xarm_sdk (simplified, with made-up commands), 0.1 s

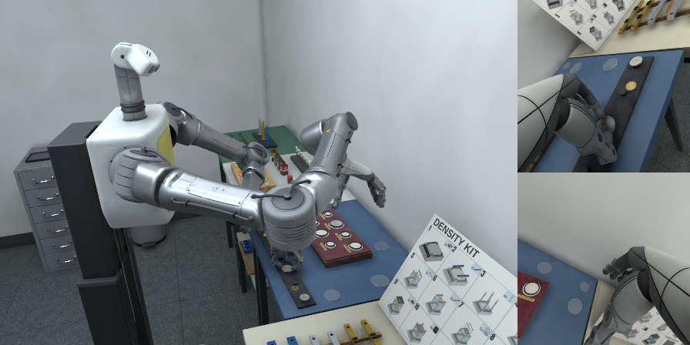R 647 -116 273, 0 0 -100, 100 0 0, 104, tips 9 -10 133, 25 112 135, 7 113 135, -11 113 131. L 451 -46 19, 1 -4 -100, -89 46 -3, 14, tips 16 -29 122, 18 -72 124, 7 -47 80, -11 -43 71. Base. Camera 335 -1167 851, 4 91 -40, 100 -7 -6
right.set_servo_cartesian([646.8, -116.3, 273.4, -179.9, 0.0, 90.0])
right.set_gripper_position(850)
right.move_thumb(8.8, -10.0, 133.1)
right.move_index(24.9, 112.2, 134.9)
right.move_middle(6.5, 112.7, 135.3)
right.move_ring(-11.4, 113.1, 131.3)
left.set_servo_cartesian([451.4, -46.3, 19.3, -178.5, -2.0, -117.7])
left.set_gripper_position(118)
left.move_thumb(16.1, -28.9, 122.0)
left.move_index(17.6, -72.1, 123.6)
left.move_middle(7.0, -46.9, 79.9)
left.move_ring(-10.7, -43.5, 71.1)
base.move(0.0, 0.0, 0.0)

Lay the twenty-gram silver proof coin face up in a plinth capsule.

right.set_servo_cartesian([646.8, -116.2, 273.4, -179.8, 0.0, 90.0])
left.set_servo_cartesian([451.4, -46.3, 19.2, -178.5, -2.0, -117.7])
left.set_gripper_position(0)
left.move_thumb(17.1, -41.9, 118.1)
left.move_index(20.2, -59.6, 118.1)
left.move_middle(7.0, -46.9, 76.4)
left.move_ring(-10.7, -43.5, 68.1)
base.move(-0.1, 0.0, 0.0)
